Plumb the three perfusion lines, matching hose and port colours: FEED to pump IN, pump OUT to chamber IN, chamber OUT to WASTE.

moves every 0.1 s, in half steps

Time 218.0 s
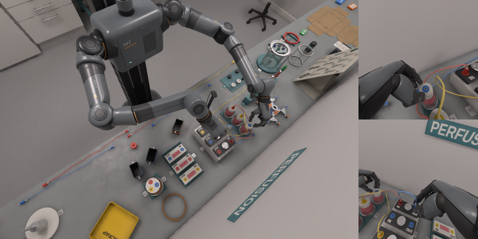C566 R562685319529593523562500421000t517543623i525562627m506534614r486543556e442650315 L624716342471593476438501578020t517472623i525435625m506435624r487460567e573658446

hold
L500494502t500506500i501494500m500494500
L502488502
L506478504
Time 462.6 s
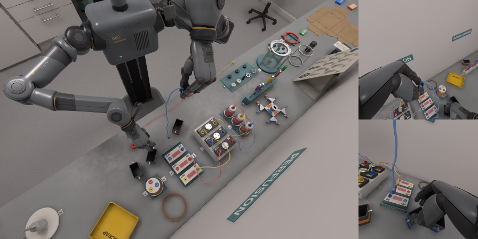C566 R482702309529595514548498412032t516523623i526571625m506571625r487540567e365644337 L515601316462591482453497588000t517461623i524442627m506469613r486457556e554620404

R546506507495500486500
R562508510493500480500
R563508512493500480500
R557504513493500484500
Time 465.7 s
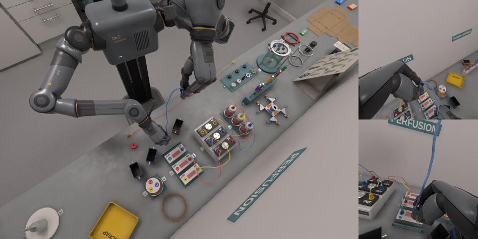C566 R502703313544589508546485412006t516531624i524555625m506552625r487540567e378659333 L515601316462591482453497588000t517461623i524441627m506469613r486457556e554620404

Rt507546474i498474487m500482486
Rt509547471i497469483m500482488r500500497
Rt511543473i497466481m500487491r500500497
Ri497465481m500486491r500500497
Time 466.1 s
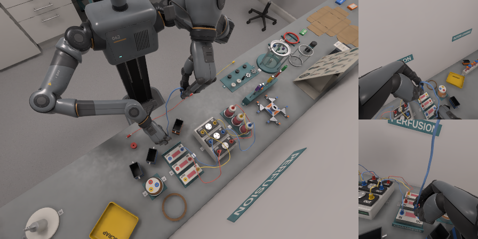C566 R502703313544589508546485412000t514539622i524557626m506546620r487540563e378659333 L515601316462591482453497588000t517461623i524441627m506469613r486457556e554620404

Rt511543473i497464481m500485491r500500497
R500498498i497463481r500500497 L500502500
R498490492500498500500 L502508498
R495480484t512545472i497463480m500484489r500501497 L506518494500498500500
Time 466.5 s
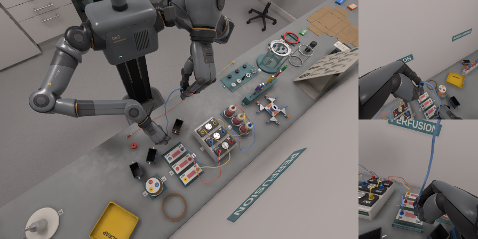C566 R502702313544589508547485413000t513538622i524556626m506545620r487540559e378658333 L515601316462591482453497588000t517460623i524441627m506469613r486457556e554621404

R492466469500498500500 L513536489500496500500
R489454453502496502500 L519554485502496498500
R486452435504494504500t513547470i497462479m500484489r500501499 L523566481502494498500
R481456423506492504500 L523574477500494498500e515536513
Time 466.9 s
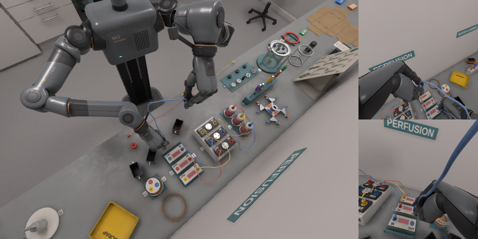C566 R500694303542590511549487414000t513538622i524556626m506544620r487541557e377650332 L519612312464591482450497586000t517460623i524441627m506469613r486457556e557627405

R477466414506492504500 L526578475500494498500e515534515
R477474410506492504500 L525578477500494498500
R477474408506494504500 L525578477500492498500
R477470410506494504500t512549468i497465481r500501499e521464489 L525578477498492498500
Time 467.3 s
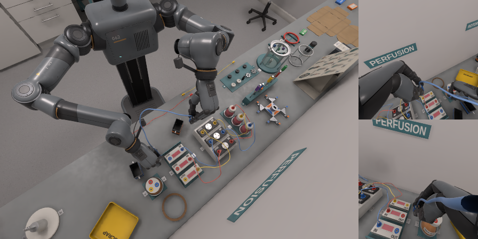C566 R494687283539590517555492417000t514537623i524555626m506544620r487542557e378640330 L525629307466592480445498584000t517460623i524441627m506469613r486457556e560635408

R479466413506492504500 L525578477498494498500
R479464417504492504500 L525576477500494498500
R481468423504494504500 L525576477500494498500
R482478431504494504500 L525576479500494498500
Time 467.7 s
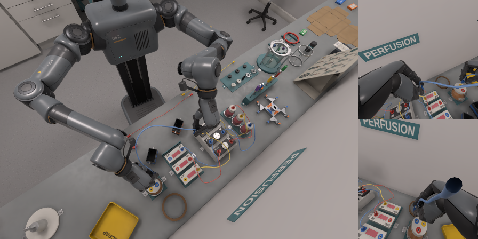C566 R490680264535591523559497419000t513537623i524555626m506544621r486543556e385636328 L530647301468592478441499581000t517460623i524441627m506469613r486457556e560643409

R487504447502494502500 L521580481500494498500
R490534463502496502500 L517580485
R493562478 L513580491500496498500
R499580490 L506580494e501530512
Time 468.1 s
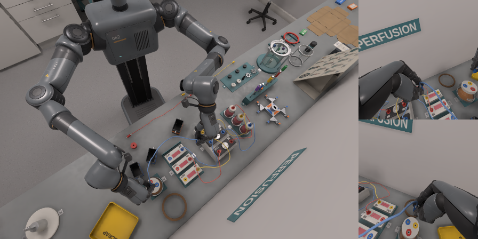C566 R487686255533591526562500421000t513537623i524555626m506544621r486543556e393640326 L535665298470593477438500579000t517460623i524441627m506469613r486457556e560651411

R500582498 L500576498
R498572500e504524502 L500568500
R500556502 L498552502
R500538500 L500538502
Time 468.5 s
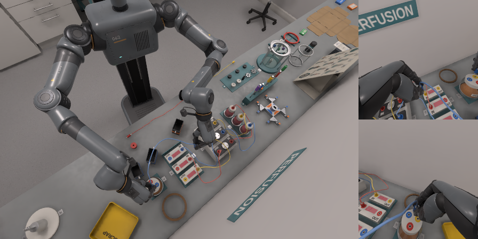C566 R487702255533591526562500421000t513537623i524555626m506544621r486543556e394646326 L535680298471593477438500578000t517460623i524441627m506469613r486457556e560658413

R500522500 L500526502
R500510502 L500516500
L500506500
hold
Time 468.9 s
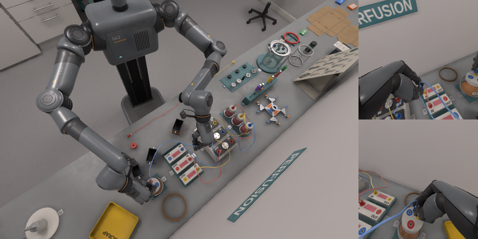C566 R487705255533591525562500421000t513537623i524555626m506544621r486543556e395648327 L535684298471593477438500578000t517460623i524441627m506469613r486457556e560659414

hold
hold
R502500500
R506504502502500502500
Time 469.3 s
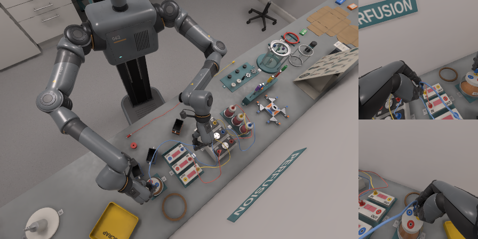C566 R488705255533591525562500421000t513537623i524555626m506544621r486543556e395648327 L535684298471593477438500578000t517460623i524441627m506469613r486457556e560659414

R512508505504500506500
R516512507506500508500
R517514509506500508500
R512512507
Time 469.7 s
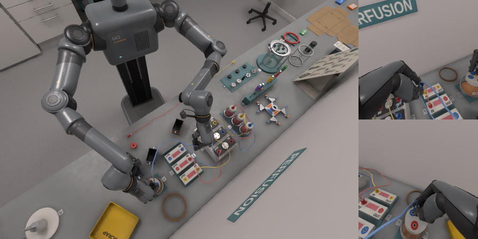C566 R490708257528591529562506421000t513537623i524555626m506544621r486543556e400648326 L535684298471593477438500578000t517460623i524441627m506469613r486457556e560659414

R506510502
R500512500500500500500
R498514500
R498516502
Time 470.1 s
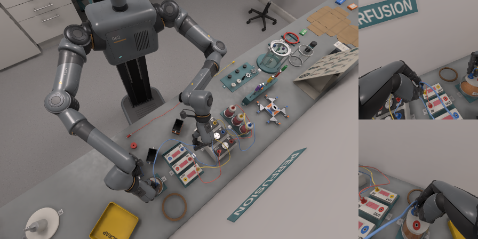C566 R491710257528592529562506421000t513537623i524555626m506544621r486543556e401649326 L535683298471593477438500578000t517460623i524441627m506469613r486457556e560659414

R498520504
R498526504
R498530502
R498534502
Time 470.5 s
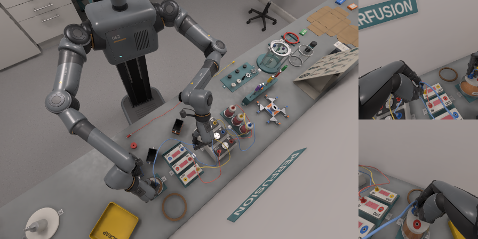C566 R491711257529591528561505421000t513537623i524555626m506544621r486543556e401650326 L535683298471593477438500578000t517460623i524441627m506469613r486457556e560659414

R498536502
hold
R500534502
hold
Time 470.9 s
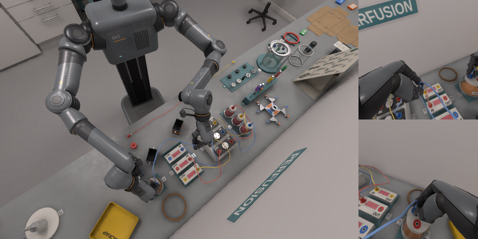C566 R491712257529591528561504421000t513537623i524555626m506544621r486543556e401651326 L534683298471593477438500578000t517460623i524441627m506469613r486457556e560659414

R498534502
hold
R498536502
R500538502
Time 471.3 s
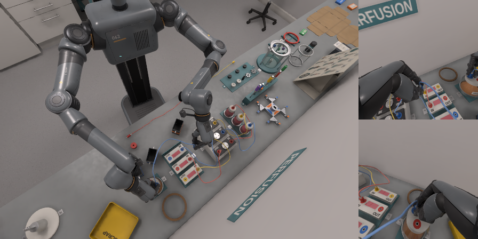C566 R491712257529591528561505421000t513538623i524555626m506544621r486543556e401651327 L534683298471593477438500578000t517460623i524441627m506469613r486457556e560659414

R500540502
R500536502
R498538502
hold
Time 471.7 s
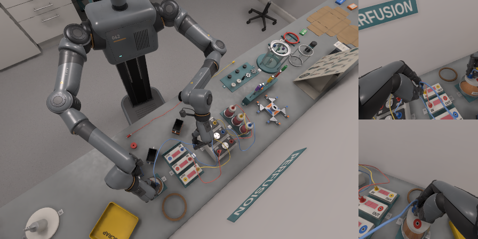C566 R491713257529591528561504421000t513538623i524555626m506544621r486543556e402652327 L534683299471593477438500578000t517460623i524441627m506469613r486457556e560659414

hold
hold
R500526502
R500516502
R500506500
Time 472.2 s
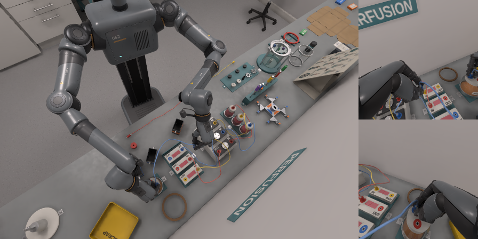C566 R491713257529591529562505421000t513538623i524555626m506544621r486543556e401651327 L535683298471593477438500578000t517460623i524441627m506469613r486457556e560660414

R500498500
R500496500
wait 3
Rt509539479i498473487m500487491
Rt503515495i499490497m500495497
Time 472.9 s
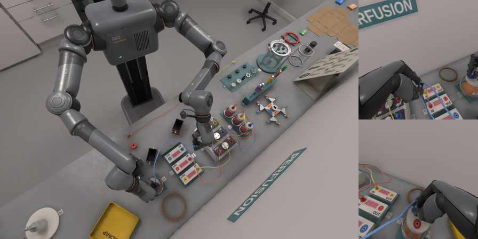C566 R491712257528592529562506421000t513537623i524555626m506544621r486543556e401651326 L535683298471593477438500578000t517460623i524441627m506469613r486457556e560659414

Rt500499500i500501500m500501500
Rt500499500i500501500
Rt500499500i500501500m500502500
Rt500499499i500505500m500503500
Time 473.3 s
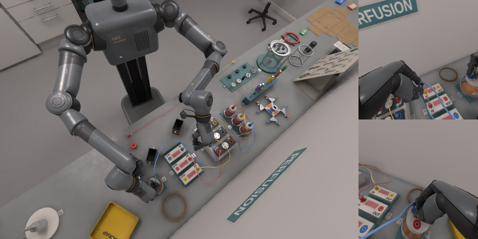C566 R491712257528592529562506422001t513534623i524557627m506545621r486543556e401651326 L535684297471593477438500578000t517460623i524441627m506469613r486457556e560659414

Rt501496499i501507499m500508501r500499502
Rt502491500i501514497m500516503r500499505
Rt503486500i502517497m500522503r500499506
Rt502490501i501511499r500499505
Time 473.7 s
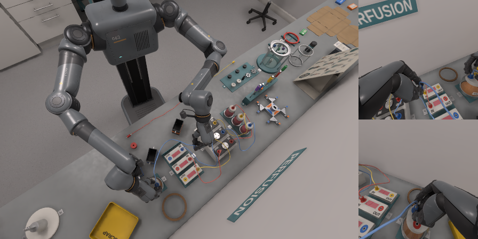C566 R491712257528592529562506421022t515526623i525569624m506561623r487542560e401651326 L535683298471593477438500578000t517460623i524441627m506469613r486457556e560659414

Rt502496500i500503500m500510501r500499505
Rr500499504
Rr500499503
L498500500
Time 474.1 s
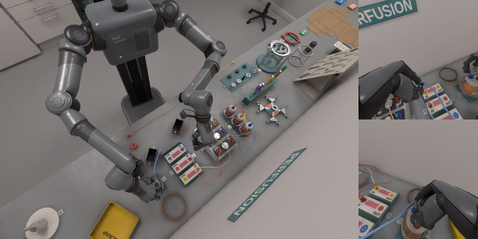C566 R491712257528592529562506421033t517522623i526572624m506571624r487540565e401651326 L535683298471593477438500578000t517460623i524441627m506469613r486457556e560659414

Rr500500501 L492502500
R498496498 L476504499500500502500
R494492496 L458506497500502504500
R489486491 L436508496500502504500
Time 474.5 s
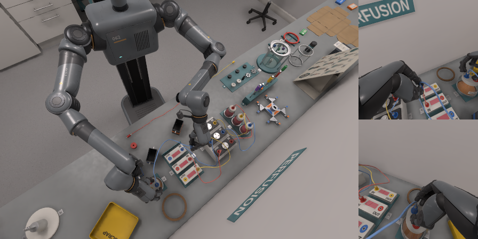C566 R490711257528592529562506421033t517522623i526572624m506571624r487540566e401650326 L530684297469592477438499579000t517460623i524441627m506469613r486457556e559661413

R483480487e496484498 L422514495498500504500e479512479
R477468483 L422526493498500506500e477516481
R471460482 L434542496e477524485
R467454488 L456562497500500504500e480532495
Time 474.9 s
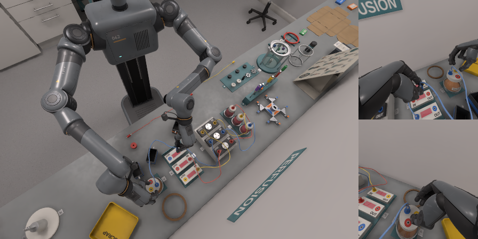C566 R485705253528592529561506421033t517522623i526572624m506571624r487540566e399647326 L513690296466591477439497579000t517460623i524441627m506469613r486457556e554665408

R462448498498500500500 L476578499e484536503
R453448511496500500500 L490590501e485538509
R448452527496500498500 L498594502e485538511
R446454539496500498500 L500590502e485534511
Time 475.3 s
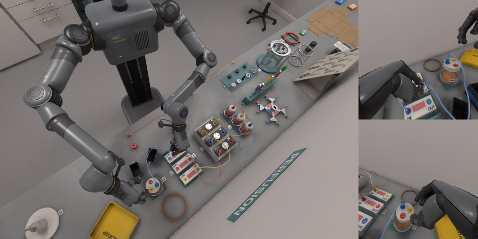C566 R476694255529592526561504421033t517522623i526572624m506571624r487540566e386641328 L510709296465591477439497579000t517460623i524441627m506469613r486457556e550673410

R445458543496500498500 L500580502t508460476
R454464537496498500500 L500566500
R466472528496498500500 L500550500
R479484519 L500532500
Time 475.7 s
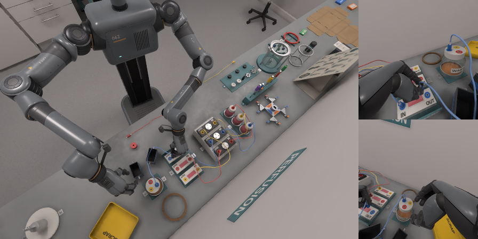C566 R466686263529593523562500421033t517522623i526572624m506571624r487540566e371635333 L510724296465591477439497579000t517460623i524441627m506469613r486457556e547678411

R489492509 L500518500
R496496502 L502508500
hold
hold
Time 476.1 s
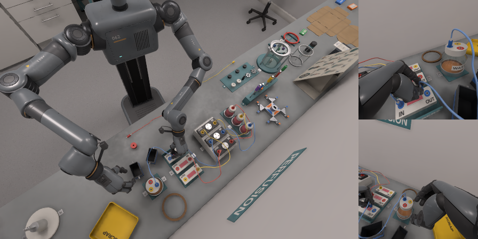C566 R464685264529593523562500421033t517522623i526572624m506571624r487540566e369634334 L510727296465591476438497579000t517460623i524441627m506469613r486457556e546679412

hold
L494504498500500498500
L488510495502500494500
L483512491504500492500
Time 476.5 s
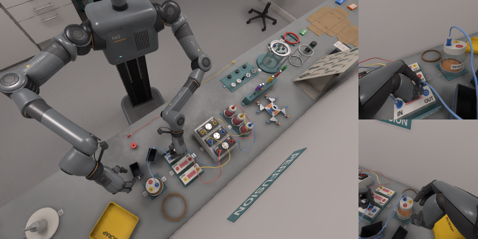C566 R464685264529593523562500421033t517522623i526572624m506571624r487540566e369634334 L509728295467592478438497579000t517460623i524441627m506469613r486457556e545680410

L483512491502500492500
L488512495
L496512498
L500510500
